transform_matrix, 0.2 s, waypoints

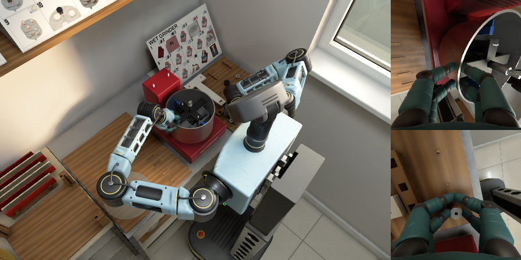R 285 -313 31, -7 -18 -98, -94 35 0, 0, tips 19 -8 127, 19 3 126, -19 18 131, -19 -16 131. L 420 -10 212, -4 -46 -89, -8 -88 46, 0, tips 19 8 131, 19 -6 130, -19 -6 130, -19 8 131. Base. Camera -90 482 1311, 32 -41 -85, -78 -63 1
right matrix: -0.339 -0.938 -0.068 0.285 -0.921 0.346 -0.177 -0.313 0.190 0.002 -0.982 0.031; gripper: 0.000; thumb: 0.019 -0.008 0.127; index: 0.019 0.003 0.126; middle: -0.019 0.018 0.131; ring: -0.019 -0.016 0.131
left matrix: 0.996 -0.084 -0.036 0.420 -0.092 -0.882 -0.462 -0.010 0.007 0.464 -0.886 0.212; gripper: 0.000; thumb: 0.019 0.008 0.131; index: 0.019 -0.006 0.130; middle: -0.019 -0.006 0.130; ring: -0.019 0.008 0.131
base: 0.000 0.000 0.000

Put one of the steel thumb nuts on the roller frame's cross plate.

right matrix: -0.339 -0.938 -0.068 0.285 -0.921 0.346 -0.178 -0.313 0.190 0.002 -0.982 0.031; gripper: 0.006; thumb: 0.019 -0.015 0.130; index: 0.019 0.011 0.129; middle: -0.019 0.012 0.129; ring: -0.019 -0.010 0.129
left matrix: 0.996 -0.083 -0.037 0.420 -0.091 -0.880 -0.466 -0.009 0.006 0.468 -0.884 0.213; thumb: 0.019 -0.008 0.123; index: 0.019 0.015 0.118; middle: -0.019 0.014 0.118; ring: -0.019 -0.015 0.117
